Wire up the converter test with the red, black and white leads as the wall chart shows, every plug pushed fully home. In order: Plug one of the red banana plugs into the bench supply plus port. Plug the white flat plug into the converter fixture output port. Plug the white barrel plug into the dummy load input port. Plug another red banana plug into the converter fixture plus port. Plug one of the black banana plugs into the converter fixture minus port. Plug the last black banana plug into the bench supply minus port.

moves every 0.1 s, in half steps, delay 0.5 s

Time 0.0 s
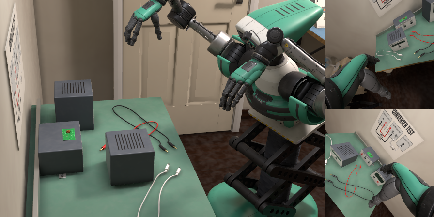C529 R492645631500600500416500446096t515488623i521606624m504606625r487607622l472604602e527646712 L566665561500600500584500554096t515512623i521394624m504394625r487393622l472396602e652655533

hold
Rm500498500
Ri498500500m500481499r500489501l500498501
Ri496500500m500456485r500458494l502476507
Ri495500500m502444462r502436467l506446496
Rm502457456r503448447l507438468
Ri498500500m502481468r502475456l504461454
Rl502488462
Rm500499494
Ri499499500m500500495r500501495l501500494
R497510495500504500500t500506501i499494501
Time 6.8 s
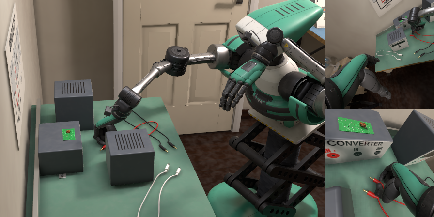C529 R460733588506597477415517550000t517534607i518556608m506543574r490540566l478539560e522677662 L566665561500600500584500554096t515512623i521394624m504394625r487393622l472396602e652655533

R502476500t503524484i504481487m500500497
R502470500t503525482i503484490m500500497r500500497l500500498
R500464502t503518489i504485490m500500497r500501497l500500498
R500458502m500500497l500500498
R500462500i504484490m500500497r500501497l500501498
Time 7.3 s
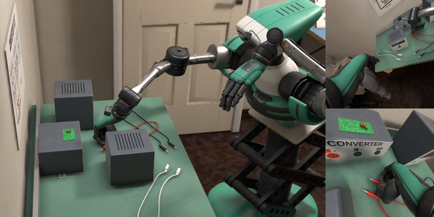C529 R460732588506597477415517550000t517534607i519555607m506543571r490540563l479539557e522677661 L566665561500600500584500554096t515512623i521394624m504394625r487393622l472396602e652655533

R500472500t503519487i504483488m500500497
Rt503520487m500501498r500501498l500501499
Rt503520487i504484488l500501499
Rt503515490i503488491m500501497r500501498l500501498
Rt503512492i503491493m500500498
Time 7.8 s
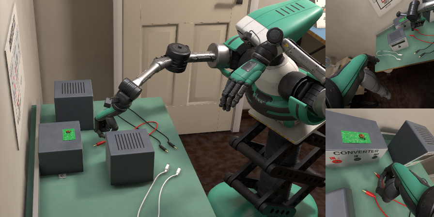C529 R460724588506597477415517550000t518541605i520549605m507543566r490541559l479539553e523674661 L566665561500600500584500554096t515512623i521394624m504394625r487393622l472396602e652655533

R499500502503506503500t502505495i502498496m500499501r500499501l501499501
R495504505503512505500t500493500i499511501m500499508r500499507l501498506
R494508508506516507500t500485502i499518503m500499512r500499507l500499506
R492510510508520508500i497517504l500499504
R493510512509522510500t500491501l500500502
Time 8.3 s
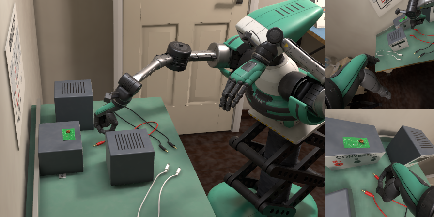C529 R460720588506597477415517550000t517541605i520549606m507544563r490542556l478541551e523672661 L566665561500600500584500554096t515512623i521394624m504394625r487393622l472396602e652655533

R493510512509522510500t500498500i499502500r500500502l500500502
R492510510507520511500i499499500l500500502
R494510508506518509500t500501500r500500502
R495506505505514505500t500501500r500500502l500500502
R499502502503508503500i500499500
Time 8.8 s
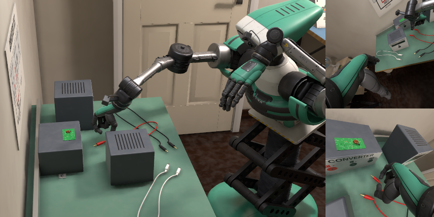C529 R459722589500598480419512558005t517532606i520562607m507543571r491541562l479540556e525673657 L566665561500600500584500554096t515512623i521394624m504394625r487393622l472396602e652655533

Rt500501500l501500501
R499500502t500501500
Ri500499500
Rt500501500
R502502500
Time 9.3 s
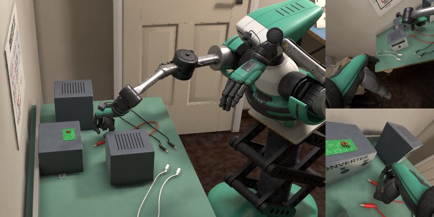C529 R456725592488599488432501573012t517527606i518566608m507543574r491541565l478539559e530677650 L566665561500600500584500554096t515512623i521394624m504394625r487393622l472396602e652655533

R500512502500498500500
R499524502500496502500
R498532500
R500532500500498500500
R500524500
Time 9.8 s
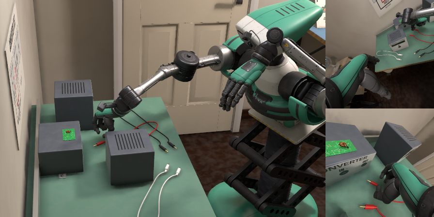C529 R456725593487598488433500574010t517529606i518565608m507543574r491541566l479539560e530677649 L566665561500600500584500554096t515512623i521394624m504394625r487393622l472396602e652655533

R500516500
R500508500
hold
hold
Ri499499499
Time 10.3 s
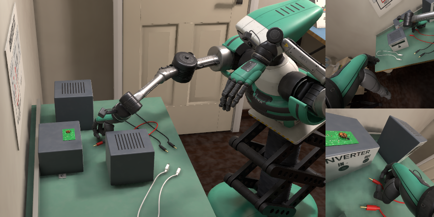C529 R456731593487598488431500572010t517529606i518565608m507543574r491541566l479539560e529679651 L566665561500600500584500554096t515512623i521394624m504394625r487393622l472396602e652655533

R502500500t500504500i500495500
R502502500
Rt500504500i501495500
Ri501495500
Rt500502500i500495500
Rt500502500i500495500
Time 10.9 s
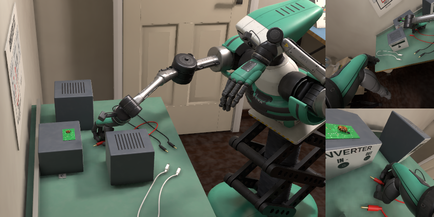C529 R456734593487598488431500572010t517529606i518565608m507543574r491541566l479539560e529681650 L566665561500600500584500554096t515512623i521394624m504394625r487393622l472396602e652655533

Rt501500500i500499500
Rt501506496i502493495m500500499r500500499l500500499
R500492500t502515491i503486490m500500497r500500497l500500497
R500482500t502520487i504481486
R500472500i503483488m500500497r499500497
